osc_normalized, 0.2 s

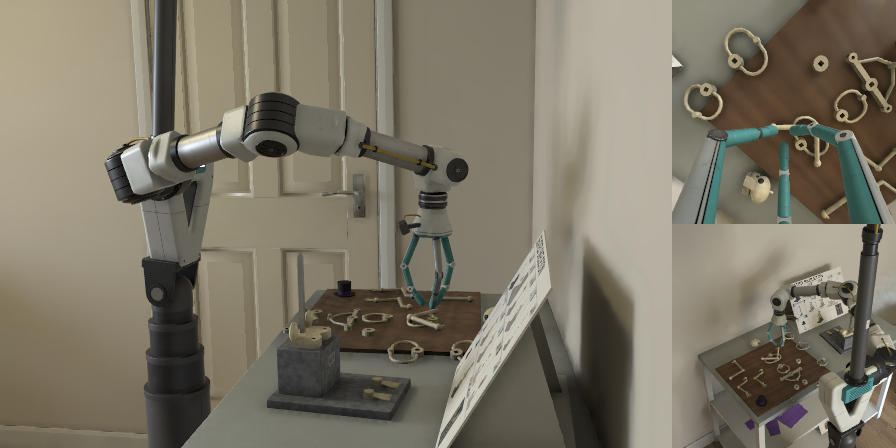R 652 -70 74, -3 3 -100, -40 92 4, 21, tips 0 -17 198, 14 8 199, -14 8 198. Camera 897 -1583 485, -28 95 -16, 96 28 -3

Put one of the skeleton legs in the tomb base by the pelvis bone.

[0.000, 0.000, 0.000, 0.000, 0.000, 0.000, 0.67, 0.000, 0.000, 0.000, 0.000, 0.000, 0.000, 0.000, 0.000, 0.000]
